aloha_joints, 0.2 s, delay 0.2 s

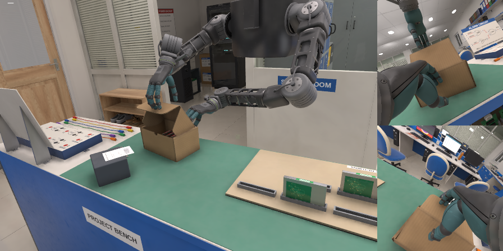R joints 59 22 -57 95 38 -82 48, 601 -20 214, -4 8 -100, 98 18 -3, 81, tips 15 -2 124, 21 92 125, 4 97 125, -13 95 121. L joints 42 17 -94 101 148 86 -71, 478 -61 61, 59 -15 -79, -81 -16 -57, 43, tips 15 -18 125, 21 -76 126, 4 -76 125, -13 -76 122. Torso joints 382. Base. Camera 1102 745 465, -57 -74 -36, -76 64 -10
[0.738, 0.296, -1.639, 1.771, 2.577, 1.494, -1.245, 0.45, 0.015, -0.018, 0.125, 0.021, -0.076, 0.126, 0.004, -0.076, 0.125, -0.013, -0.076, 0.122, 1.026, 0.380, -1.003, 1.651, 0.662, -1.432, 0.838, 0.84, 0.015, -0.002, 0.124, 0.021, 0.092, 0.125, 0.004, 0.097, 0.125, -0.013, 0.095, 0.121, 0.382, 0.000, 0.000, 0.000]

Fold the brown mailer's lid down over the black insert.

[0.743, 0.291, -1.625, 1.749, 2.585, 1.479, -1.245, 0.53, 0.015, -0.014, 0.125, 0.021, -0.079, 0.126, 0.004, -0.080, 0.125, -0.013, -0.080, 0.122, 1.060, 0.302, -1.000, 1.460, 0.768, -1.470, 0.748, 0.71, 0.015, 0.009, 0.124, 0.021, 0.086, 0.125, 0.004, 0.091, 0.125, -0.013, 0.090, 0.121, 0.382, 0.000, 0.000, 0.000]
